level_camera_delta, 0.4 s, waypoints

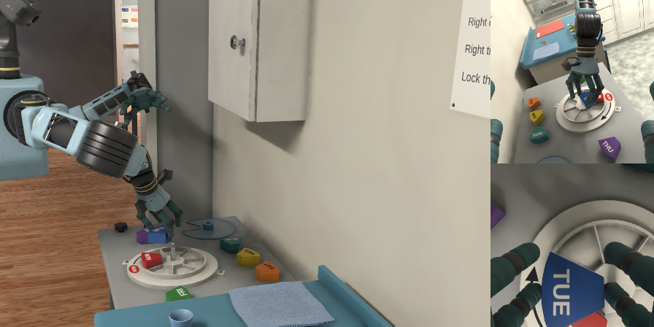R -201 537 1360, 25 89 38, 85 -1 -53, 47, tips 19 -32 131, 19 32 131, -19 33 131, -19 -32 132. L -299 280 1655, 24 22 -94, -93 32 -17, 112, tips 19 66 131, 19 -66 131, -19 -66 131, -19 66 131. Base. Camera 1490, 1 26 97, 100 -3 0

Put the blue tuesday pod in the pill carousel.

R488518497500499501501t500500500i500500500m500496500r500504500 L501500500 B500500500
